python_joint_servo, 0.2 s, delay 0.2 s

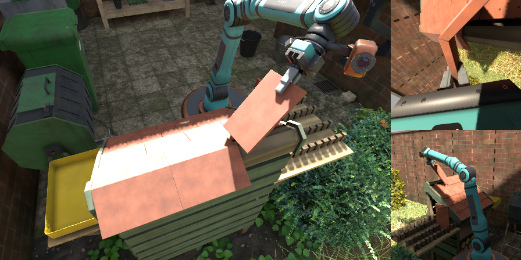R joints -49 10 66 -43 83 -12, 663 458 1239, 70 -22 -68, -55 43 -71, 11. Base. Camera 1204 502 1630, -57 -34 -75, -51 86 0
arm.servo_j([-0.852, 0.176, 1.147, -0.750, 1.448, -0.212])
arm.gripper.move(0.011)
base.move(0.000, 0.000, 0.000)

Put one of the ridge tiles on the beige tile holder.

arm.servo_j([-0.901, 0.070, 1.201, -0.559, 1.423, -0.445])
arm.gripper.move(0.000)
